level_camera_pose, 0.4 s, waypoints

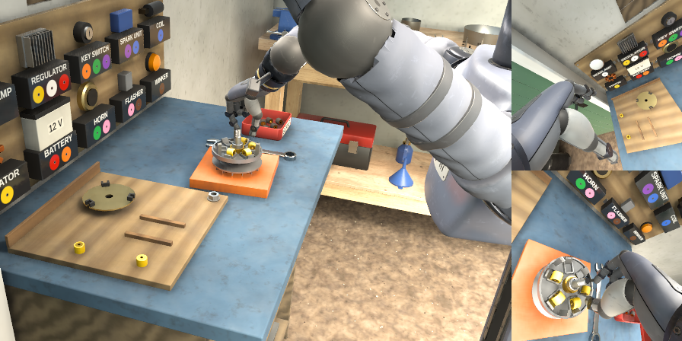R 2 463 1084, 9 98 18, -84 -2 54, 14, tips 15 26 125, 15 67 125, 7 44 66, -10 42 58, -22 40 53. L -118 126 789, 0 100 0, 100 0 -8, 96, tips 15 12 123, 21 -106 124, 4 -106 125, -13 -107 122, -28 -104 102. Base. Camera 570, 3 46 89, 100 -6 0
R500616521509598518416498554014t500500500i500500500m500500500r500500500l500500500 L470532447500600500600500492096t500500500i500500500m500500500r500500500l500500500 B500500500

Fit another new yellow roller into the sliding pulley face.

R503612516510598516457490590016t500499500i500501501m500499506r500499505l501499503 L470532447500600500600500491096
